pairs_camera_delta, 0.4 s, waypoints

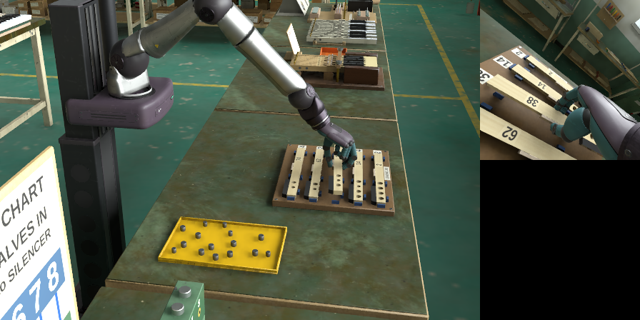R 287 10 1737, 0 90 43, 98 8 -17, 23, tips 15 25 125, 24 63 126, 6 64 125, -10 43 56, -22 42 51. Base. Camera 1621, 0 -91 -42

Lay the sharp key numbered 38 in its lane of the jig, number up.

position x=+0 y=+3 z=+1 rotation rx=-0.5 ry=+1.3 rz=+0.7 grip=-15 thumb thumb_x=+3 thumb_y=+25 thumb_z=-7 index index_x=-2 index_y=-14 index_z=-5 middle middle_x=+0 middle_y=-9 middle_z=-4 ring ring_x=+0 ring_y=+0 ring_z=+0 little little_x=+0 little_y=+0 little_z=+0
